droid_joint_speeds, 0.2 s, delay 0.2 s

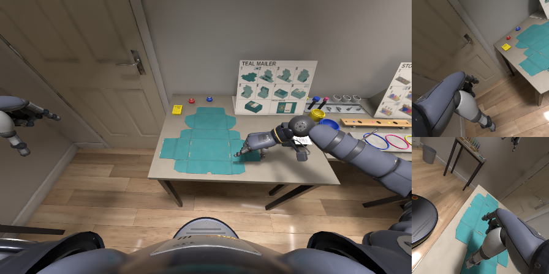R joints 43 63 -57 112 103 -58 -56, 415 -185 88, 1 12 -99, 3 99 12, 71, tips 15 -12 123, 15 104 124, 6 44 74, -10 40 67, -21 39 60. L joints -11 67 55 129 81 -103 20, 355 436 323, 0 0 -100, -100 0 0, 71, tips 15 12 123, 15 -104 124, 6 -44 75, -10 -40 66, -21 -39 60. Torso joints 703. Base. Head 0 53. Camera 125 0 606, 60 0 -80, 0 -100 0

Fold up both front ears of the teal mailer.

[-0.03, -0.01, -0.01, -0.02, -0.01, 0.02, -0.03, 0.37, 0.001, 0.046, 0.005, -0.004, -0.057, 0.006, 0.000, 0.000, 0.000, 0.000, 0.000, 0.000, 0.000, 0.000, 0.000, 0.19, -0.09, -0.28, 0.12, 0.04, 0.07, -0.06, 0.37, 0.001, -0.046, 0.005, -0.004, 0.057, 0.006, 0.000, 0.000, 0.000, 0.000, 0.000, 0.000, 0.000, 0.000, 0.000, 0.001, 0.000, 0.000, 0.00, 0.00, 0.00]
